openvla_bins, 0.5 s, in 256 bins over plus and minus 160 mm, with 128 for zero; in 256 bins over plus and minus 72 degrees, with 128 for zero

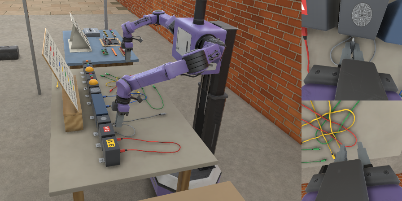R -160 -289 1835, -5 88 47, -31 -46 83, 30. L -158 114 1300, -22 88 41, -30 -46 83, 11. Base. Camera 1569, 5 -88 -47

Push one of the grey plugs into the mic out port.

128 128 128 128 128 128 81 118 129 125 129 130 125 0 128 128 128
